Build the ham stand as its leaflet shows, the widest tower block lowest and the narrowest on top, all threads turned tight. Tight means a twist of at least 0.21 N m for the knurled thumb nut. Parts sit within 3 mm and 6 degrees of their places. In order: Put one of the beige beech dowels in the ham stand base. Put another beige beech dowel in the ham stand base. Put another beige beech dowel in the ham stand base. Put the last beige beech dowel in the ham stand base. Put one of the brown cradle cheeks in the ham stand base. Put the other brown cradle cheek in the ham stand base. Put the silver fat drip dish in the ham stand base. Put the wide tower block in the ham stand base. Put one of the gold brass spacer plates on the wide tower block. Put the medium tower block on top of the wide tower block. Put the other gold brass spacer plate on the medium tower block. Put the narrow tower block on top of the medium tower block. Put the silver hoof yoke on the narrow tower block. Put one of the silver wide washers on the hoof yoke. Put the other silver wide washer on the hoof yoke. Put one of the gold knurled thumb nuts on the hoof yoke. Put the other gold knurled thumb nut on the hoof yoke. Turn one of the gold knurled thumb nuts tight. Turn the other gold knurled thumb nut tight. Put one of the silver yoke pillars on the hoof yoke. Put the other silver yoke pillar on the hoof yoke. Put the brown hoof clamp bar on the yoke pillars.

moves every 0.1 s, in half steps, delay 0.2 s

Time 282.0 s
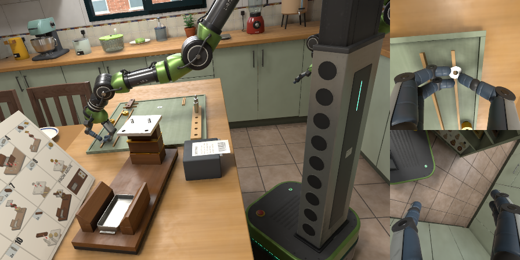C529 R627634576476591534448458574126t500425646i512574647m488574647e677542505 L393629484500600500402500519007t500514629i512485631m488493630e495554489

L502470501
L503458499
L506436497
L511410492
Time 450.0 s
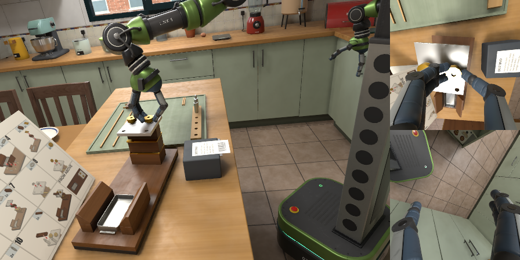C529 R671609578475591534446458573126t500425646i512574647m488574647e723518509 L455586437489599503597512478019t500518644i512483646m488482646e523506468

L500496500500548500500
L500494500499552502500
L500494500499544502500
hold
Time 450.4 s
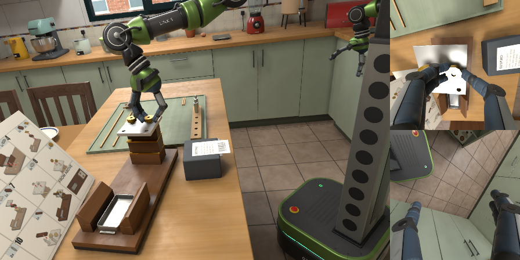C529 R671609578475591534446458573126t500425646i512574647m488574647e723518509 L455586437489599505594512467019t500518644i512483646m488482646e523507469

hold
hold
hold
hold
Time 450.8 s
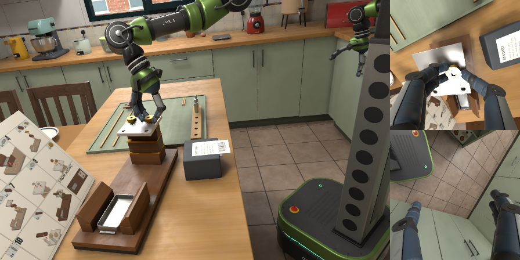C529 R671609578475591534446458573126t500425646i512574647m488574647e723518509 L455586437490599506587512451019t500519644i512482646m488482646e525510470

L501496503499518502500
L501496503499532502500
L501496503500548500500
L501496503500552500500t500479491i500520492m500517493
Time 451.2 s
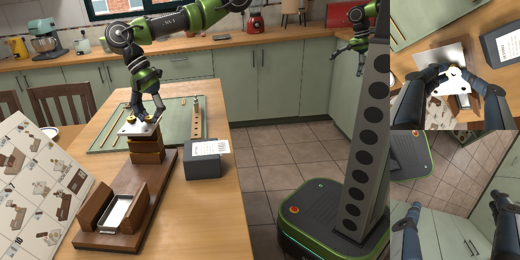C529 R671609578475591534446458573126t500425646i512574647m488574647e723518509 L455586436490599506585512449019t500519644i512482646m488483646e525511470

L503496504500542500500
Lm500514494
hold
hold
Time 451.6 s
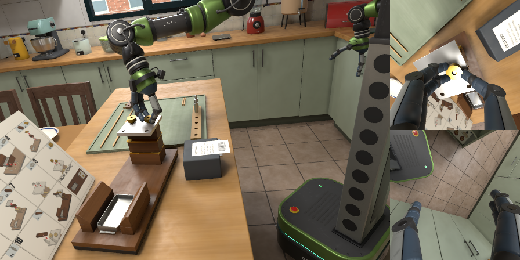C529 R671609578475591534446458573126t500425646i512574647m488574647e723518509 L454586436492599509571512431018t500518644i512481646m488486645e527513471

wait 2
Lt500489496i500511496m500506497
Lt500501500i500501500m500501500
Lt500502500i500499500m500498500
L504496505t500502500i500497500m500497500
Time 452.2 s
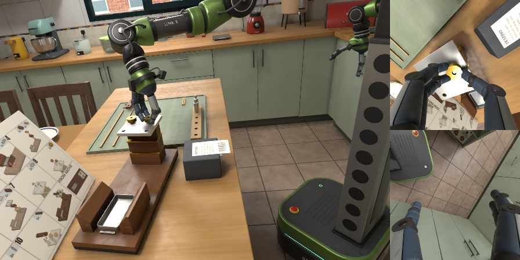C529 R671609578475591534446458573126t500425646i512574647m488574647e722518509 L454586436492599509568512427018t500518644i512481646m488486645e528514472

Lt500502500i500496500m500497500
L504496502i500497500
L504484502
L504468500
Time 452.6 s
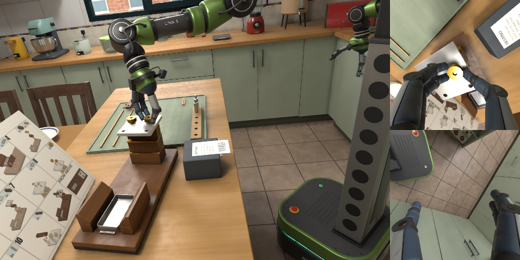C529 R671609579475591534446458573126t500425646i512574647m488574647e723518509 L454586437492599509567512427025t500522645i512478647m488482646e528514472

L502446501500498500500
L502430501500494500500
L500430504500486500500m500497500
L498438508502476501500t500501501m500496501
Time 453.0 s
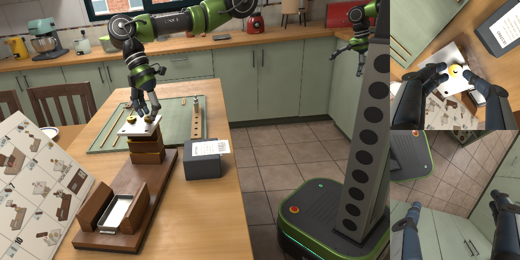C529 R671609579475591534446458573126t500425646i512574647m488574647e723518509 L454582437492599509567512427027t500523645i512476647m488482646e529515472

L498458508502472501500m500496501
L498474508502474501500
L500486504500482500500m500498500
hold
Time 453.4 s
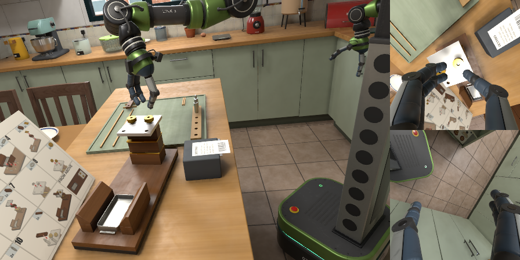C529 R671609579475591534446458573126t500425646i512574647m488574647e723518509 L454573437491599508574513434029t500524645i512476647m488478646e528514472

hold
hold
hold
L502498501 B500501500
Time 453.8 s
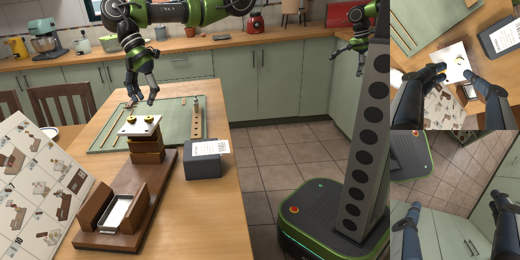C529 R671609579475591534446458573126t500425646i512574647m488574647e723518509 L454571438490599508579513440030t500524646i512476647m488477647e527514472

B504508500
B509518501
B512525501
B511523501
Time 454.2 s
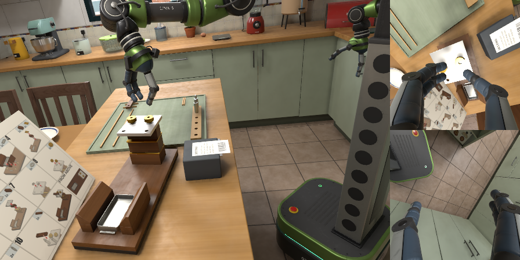C529 R670609578475591534447458573126t500425646i512574647m488574647e722518509 L453570437490599508579513440030t500524646i512476647m488477647e526513471

hold
hold
hold
hold
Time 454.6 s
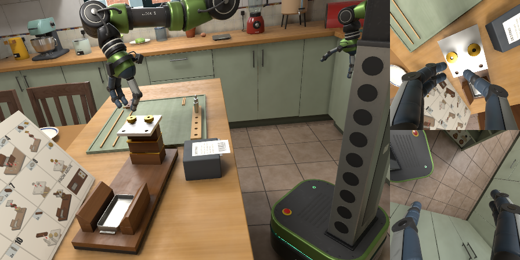C529 R658609576476591534446458573126t500425646i512574647m488574647e713518507 L441573434491599508579512440030t500524646i512476647m488477647e517513469

hold
hold
hold
hold
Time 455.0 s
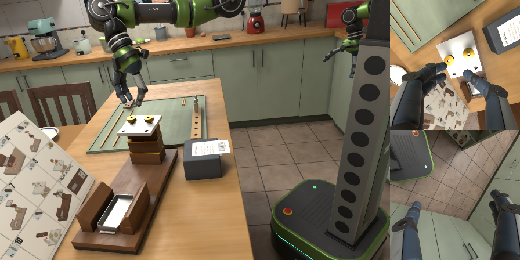C529 R662609577475591534446458573126t500425646i512574647m488574647e712518506 L446570436490599507579513440030t500524646i512476647m488477647e518514469

hold
hold
hold
hold
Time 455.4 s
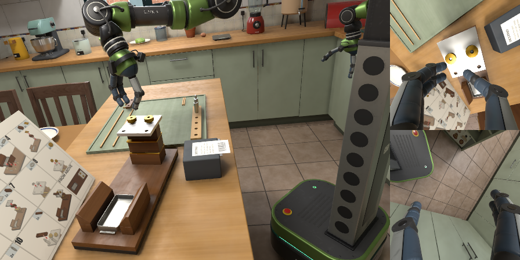C529 R660609576475591534446458573126t500425646i512574647m488574647e713518507 L443572435490599508579512440030t500524646i512476647m488477647e517513469

hold
hold
L492502502500490500500
L487502507501478503500
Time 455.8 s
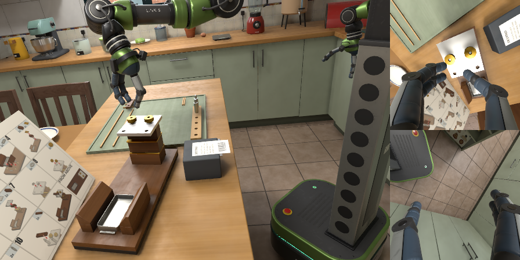C529 R661609576475591534446458573126t500425646i512574647m488574647e713518507 L444571435490599508579513440030t500524646i512476647m488477647e518513469

L478504511502458505500
L475508514501442507500
L475514516502432505500
L485524519503430504500
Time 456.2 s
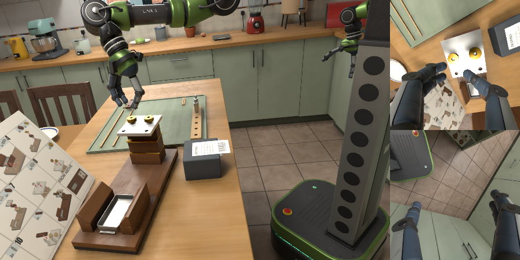C529 R661609576475591534446458573126t500425646i512574647m488574647e713518507 L442572436488599507586514450030t500524646i512476647m488477647e516511469

L500534518502442501500
L514536516503460499500
L517528511501478498500
L514516508
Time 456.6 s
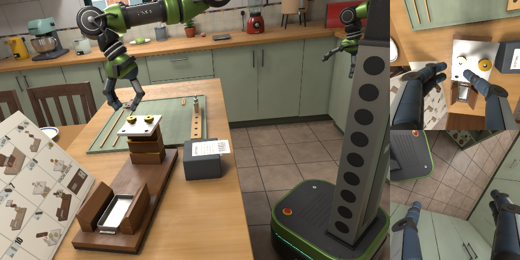C529 R661609576475591534446458573126t500425646i512574647m488574647e713518507 L439576438484599502597516482030t500524646i512476647m488477647e512505468

hold
L505500503500498500500
hold
hold
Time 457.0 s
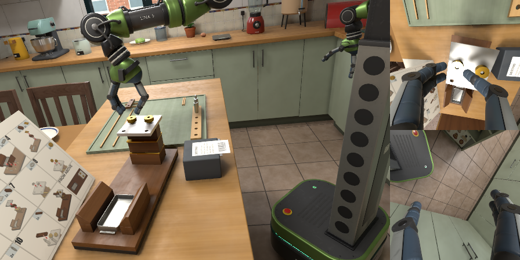C529 R661609576475591534446458573126t500425646i512574647m488574647e713518507 L441579439485599502598515488030t500524646i512476647m488477647e513506468

L504512500
L505526498
L505536498
L504536500
L504528500
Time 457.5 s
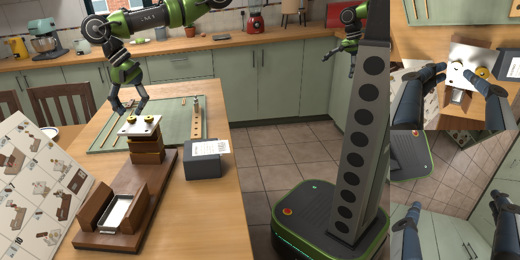C529 R661609576475591534446458573126t500425646i512574647m488574647e713518507 L441581439485599502598515489030t500524646i512476647m488477647e513506468

hold
hold
L504500502
Lt500501500
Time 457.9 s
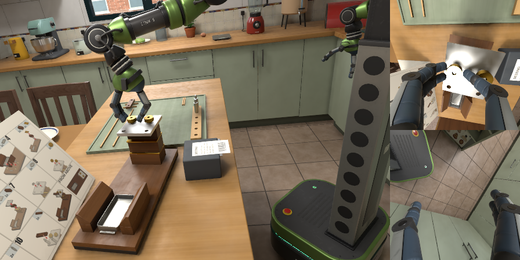C529 R661609576475591534446458573126t500425646i512574647m488574647e713518507 L441586439485599502598515489030t500524646i512476647m488477647e511504467

hold
Lt500496500i500504500m500504500
Lt500495500i500505500m500505500
Li500505500
Lt500501500i500505500m500505500
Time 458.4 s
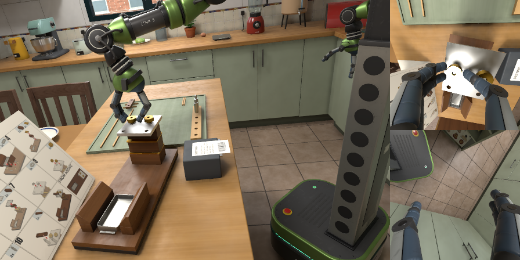C529 R661609576475591534446458573126t500425646i512574647m488574647e713518507 L441586439485599502598515489029t500523645i512477647m488477647e511503467

L502500501502502501500t500498500i500501500m500501500
L502500501502510501500t500489496i500507497m500507497
L503500499500524500500t500480492i500513495m500513495
L503498499500548500500t500475488i500518492m500518492
